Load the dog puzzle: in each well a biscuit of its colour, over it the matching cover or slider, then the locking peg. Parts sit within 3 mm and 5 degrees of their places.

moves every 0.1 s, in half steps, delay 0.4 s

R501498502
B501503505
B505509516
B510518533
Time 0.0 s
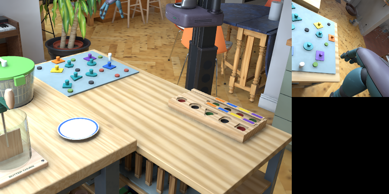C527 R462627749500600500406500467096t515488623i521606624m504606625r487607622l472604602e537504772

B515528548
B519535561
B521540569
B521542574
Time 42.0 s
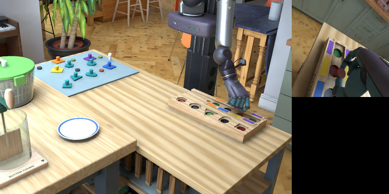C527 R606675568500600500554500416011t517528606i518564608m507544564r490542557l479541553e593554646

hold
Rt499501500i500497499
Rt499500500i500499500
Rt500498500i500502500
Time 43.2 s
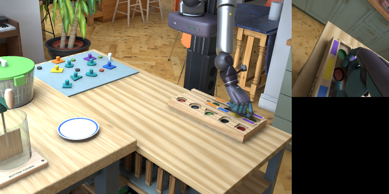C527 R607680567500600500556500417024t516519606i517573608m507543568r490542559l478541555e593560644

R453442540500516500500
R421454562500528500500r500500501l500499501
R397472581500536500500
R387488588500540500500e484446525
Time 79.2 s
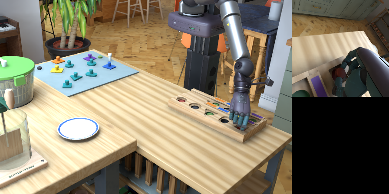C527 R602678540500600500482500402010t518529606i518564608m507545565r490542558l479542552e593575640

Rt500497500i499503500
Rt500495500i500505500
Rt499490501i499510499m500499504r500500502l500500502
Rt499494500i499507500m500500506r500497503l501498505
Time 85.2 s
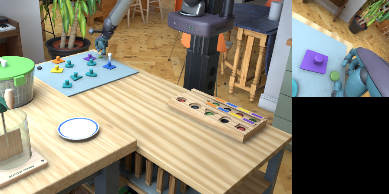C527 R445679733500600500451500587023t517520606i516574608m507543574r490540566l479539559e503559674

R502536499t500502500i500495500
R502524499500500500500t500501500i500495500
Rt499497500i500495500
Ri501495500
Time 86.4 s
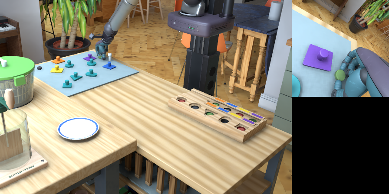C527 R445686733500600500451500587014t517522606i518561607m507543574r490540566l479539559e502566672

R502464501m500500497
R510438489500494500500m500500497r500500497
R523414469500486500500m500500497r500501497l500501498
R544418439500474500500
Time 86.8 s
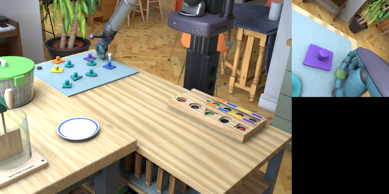C527 R445686733500600500451500587012t517526606i518562607m507543571r490540563l479539557e502566672

R563436411500464500500
R577462393500456500500m500501498r500501499l500501499
R584482382500454500500
R586494380500452500500
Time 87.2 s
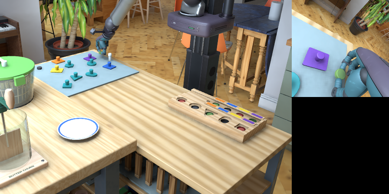C527 R447676730500600500448500585012t517526606i518562608m507543567r490540559l479540554e505559672

R588498379500450500500
R586500380500450500500
R586500380500450500500
R588500381499450498500
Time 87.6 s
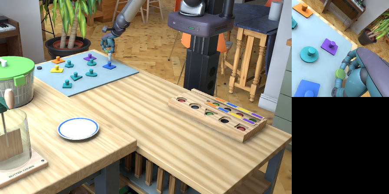C527 R459670713500600500429499571012t517526606i518562608m507544565r490542558l478541552e520549662

R591500383498450499500
R591500385498450499500e629500470
R594500388500450500500e633504477
R597500389500450500500e633504485
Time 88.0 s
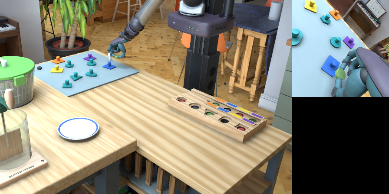C527 R473670693499600501412499548012t517526606i518562608m507544564r490542558l478541552e539549651

R599500391500450500500e628500497
R599500391498450499500e622498507
R600500393498452499500
R602498394499452498500
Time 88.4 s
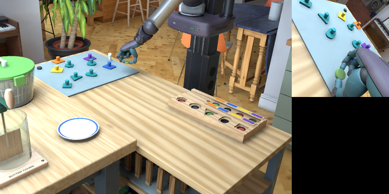C527 R488670674499600500402499522012t517526606i518562608m507544564r490542558l478541552e560549645

R605498397500450500500
R607498397500450500500
R608500399500450500500
R608500399499450498500
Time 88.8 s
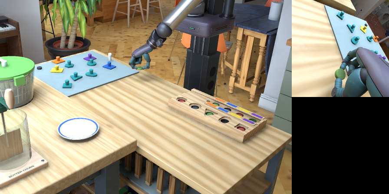C527 R504670656499600500400499494012t517526606i518562608m507544564r490542558l478541552e581549645

R608500401498450499500
R610498402498450499500
R612498402498450501500
R613498404500450500500e551498530
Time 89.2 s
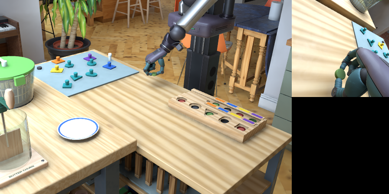C527 R521670638499600500406500466012t517526606i518562608m507544564r490542558l478541552e598548650

R613498405500450500500
R613498405499450498500
R614498407499450498500t499501500i501495498r499501499
R613498405498450499500
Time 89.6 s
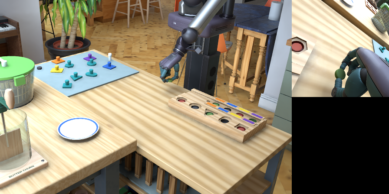C527 R539670622500600500419500441012t517526606i518562608m507544564r490542558l478541552e608547656

R614500407498450501500
R614498407498450501500
R614498407500450500500
R614498407499452498500
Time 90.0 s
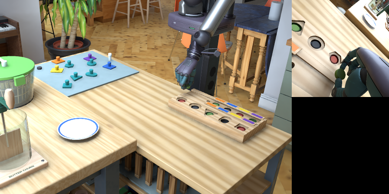C527 R558670606500600500439500421012t517526606i519562608m507544564r490542557l478541552e613546659

R612498408499452498500
R614498407499450498500
R614498407500450500500
R614498407500450500500
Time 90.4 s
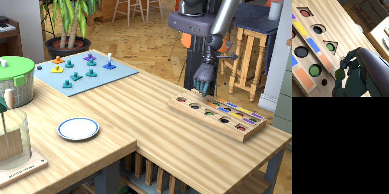C527 R577670591500600500463500407012t517526607i519562608m507544564r490542557l478541552e613546659

R614500407498450501500
R609504411498452499500
R602514417498456499500e397572439
R579524431498466499500e413582445
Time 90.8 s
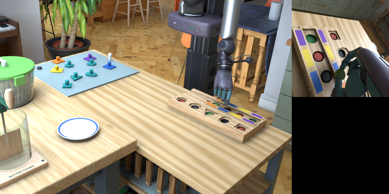C527 R595670575500600501490501400012t517526607i519562608m507544564r490542557l478541552e605546654

R550536454498478499500e445580459
R525534477499488498500e477558477
R511526495e495536489
R505510503499498498500e497516495
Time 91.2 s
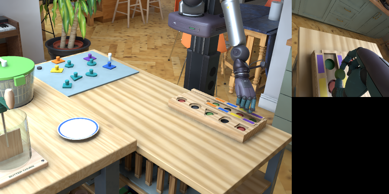C527 R613672561499600500517501401012t517526607i519562608m507544564r490542557l478541552e590553646

Re499506498
R499500504
hold
hold
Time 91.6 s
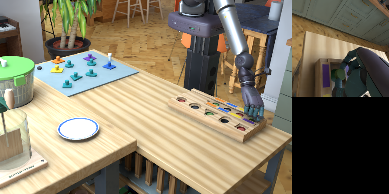C527 R618677556500600500524500403012t517526607i519562608m507544564r490542557l478541552e584563640

hold
R502498501
hold
hold
hold
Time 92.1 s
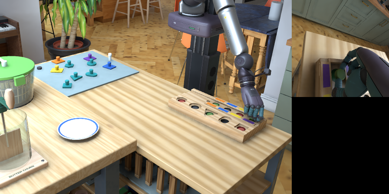C527 R618678556500600500524500403012t517526607i519562608m507544564r490542557l478541552e583564640

hold
hold
hold
R499498504
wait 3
Ri500496498
Rt500501500i500499500
Rt500499500i500501500
Rt499496500i500503500
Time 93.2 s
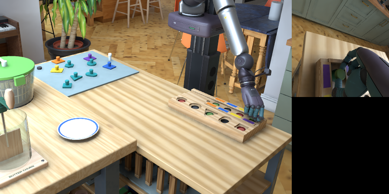C527 R618678556500600500524500403012t517526607i519562608m507544564r490542557l478541552e584564640

Rt499494500i500505500
Rt498492501i499511499m500499504r500499504l501499502
Rt500497500i498508500m500500506l501498503
Rt501501499m500499507l500498505
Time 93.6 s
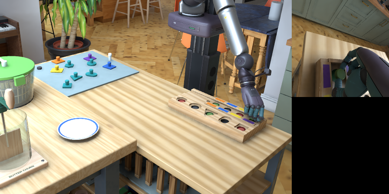C527 R618678556500600500524500403013t517525607i518563608m507544564r490542557l478541552e584564640

R501494502m499500506r500500502l500499504
R501482502r500500502l500500503
R501466502t500501500r500500502
R499448504m500500501r500500502l501500502
